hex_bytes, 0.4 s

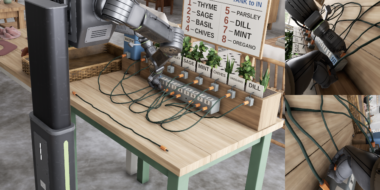R 112 797 1934, 50 86 12, -62 25 74, 0, tips 15 32 89, 16 46 91, 6 38 52, -8 37 46, -19 35 43. L 81 708 2029, 10 91 40, -62 -26 74, 0, tips 15 -32 89, 16 -46 91, 5 -38 53, -9 -36 47, -18 -35 43. Base. Camera 826, 2 39 92, 100 -4 0

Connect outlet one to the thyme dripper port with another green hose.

84180C7EB800800800FFF7D87178A07C68DE8A180080083F8017E28458057F48228537FB7F3800800800FFF7DF8E788E7CD72089180080384080581F84880881A8328058007FF
